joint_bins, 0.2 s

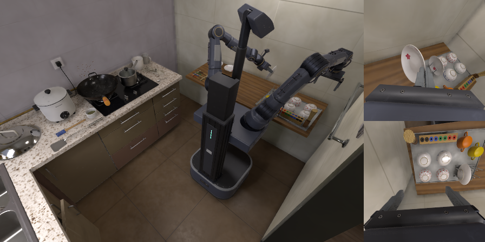R joints 2 11 -14 83 -15 72 -12, 463 -386 1016, 17 0 -98, 2 100 1, 110. L joints 7 26 37 115 115 -11 47, 495 -18 961, 54 -56 -63, -57 -79 22, 2. Torso joints 421. Base. Camera -914 -439 1782, 49 50 -72, 69 -73 -3

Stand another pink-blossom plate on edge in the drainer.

128 128 128 128 128 128 128 255 122 143 132 121 137 135 140 0 128 128 128 128
